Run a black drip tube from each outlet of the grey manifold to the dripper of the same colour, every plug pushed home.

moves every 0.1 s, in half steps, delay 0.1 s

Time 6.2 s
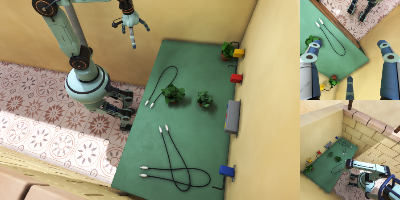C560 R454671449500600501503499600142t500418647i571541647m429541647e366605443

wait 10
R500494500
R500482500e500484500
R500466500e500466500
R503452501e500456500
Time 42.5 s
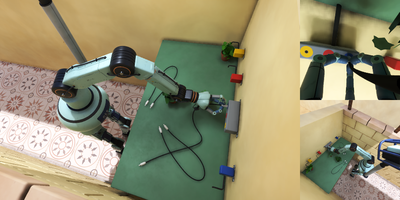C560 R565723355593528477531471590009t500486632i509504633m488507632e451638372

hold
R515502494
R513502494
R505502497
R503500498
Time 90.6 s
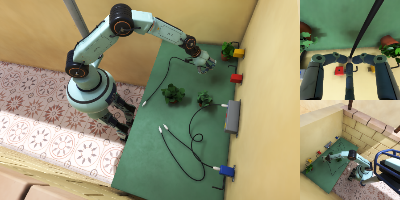C560 R559725418556582491562465570011t500485631i511508632m489505631e452623416

R544526472
R531520478498500494500
R517512486t500504498i497494496m499501501
Rt500503498i498495497
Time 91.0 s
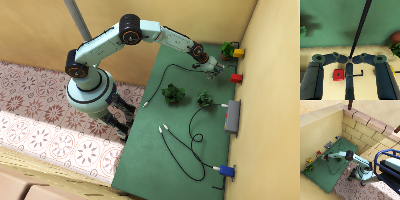C560 R569731413560579490559463572011t500485631i511508632m489505631e458633414

hold
Rm499501501
hold
hold
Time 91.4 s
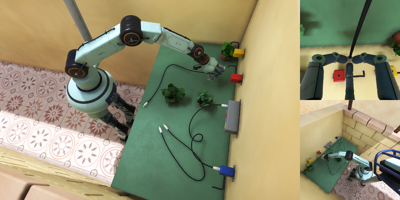C560 R570731412561579490559463572012t500485632i512508632m489506631e458634413

hold
hold
hold
R502490489499500498500t500504497i496495496m501499499
R506480477499502496500t500506497i494493495m504497498
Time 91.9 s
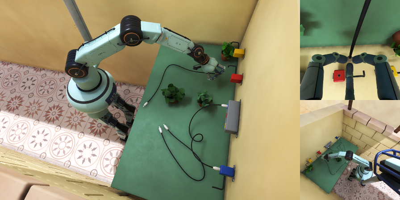C560 R570731412561579490559463572012t500485631i512508632m488506632e458634413

R511474466500502493500t500506496i494493494m504497497
R513474462500500490500
R515476465500498490500i493493494m502498499
R517482471500498490500
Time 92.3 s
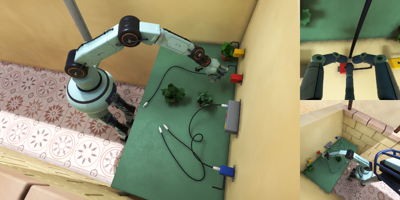C560 R572726405566575490557460571011t500485632i512508632m490504630e457632410

R517488479499498491500
R518494488498500494500
R515498494501500497500m501500501
R512500496
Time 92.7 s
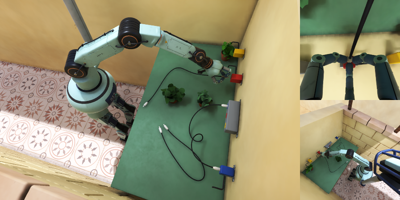C560 R576723401570571490554457572010t500485632i511508632m490504630e457633408

R509500496
R509498496
R508498497
R506500498
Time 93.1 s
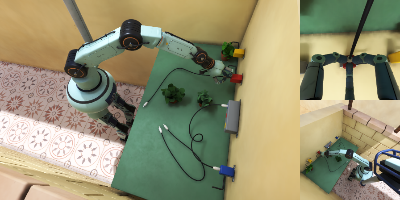C560 R578723400570571490554457572011t500485632i512508632m490504630e458635407

R506504498t500507496i494492494m500500501
Rt500508495i493492493m501499500
R506500498t500509494i491491492m502498499
Ri490490491m503498499
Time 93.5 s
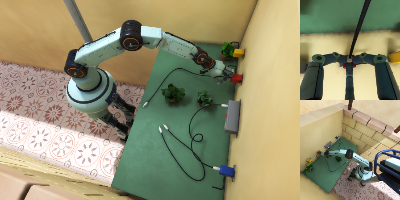C560 R579723400570571490554457572010t500484632i512507632m491504630e459635407

R506500498
R506500501t500510493
R506500501
R506498501
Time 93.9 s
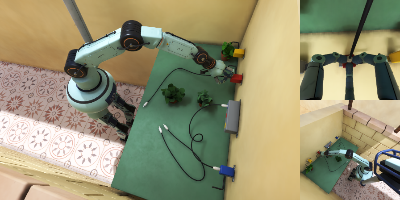C560 R579723400570571490554456572010t500484632i512507632m491504630e459636407

R504498499
R505498497
R504500495t500509493m502499500
R504502495
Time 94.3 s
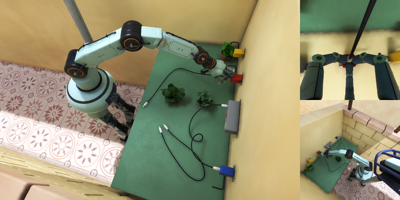C560 R579723400570571490554457572010t500485632i512507632m491504630e459636407

hold
R504502499
Ri489491490m500499501
hold
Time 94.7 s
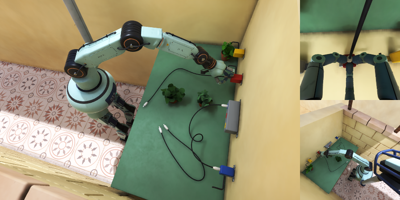C560 R580723400570571490554457572010t500485632i512507632m491504630e459636407

hold
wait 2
Rt500505497i494495495
Rt500501500i499500500m501500500
Rt500498500i502501500m498501500
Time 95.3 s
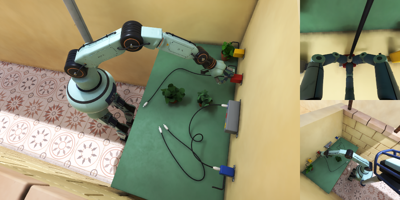C560 R580723400570571490554457572010t500484632i512507632m491504630e459636407

Rt500496500i504502500m496502500
Rt500489500i510505500m488507501
R498500501t500487500i512507500m485509502
Rt500492501i509505500m484510503
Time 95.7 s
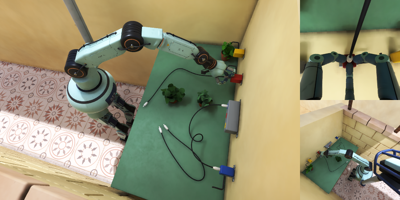C560 R580723399570571490554456572019t500479632i516509632m488506629e459637407

Rm486509504
R498502501m489508504
R494502502
R488500504m502499501
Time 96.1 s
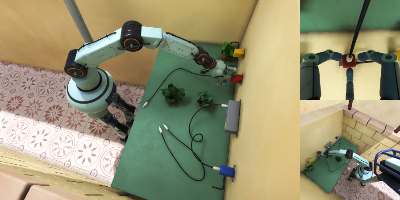C560 R580723400570571490554456572044t500471633i525514632m472516632e459636407

R485498506504498502500m505497500
R486502505507496503500m505497499
R489502502508494502500m503498499
R492502503510494500500
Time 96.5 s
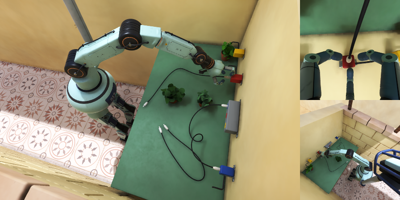C560 R577723401569572493554455572043t500471633i525514632m474516633e458634407

R494502502509494499500
R495504503507494500500
R493502505506496498500
R494500502504498499500
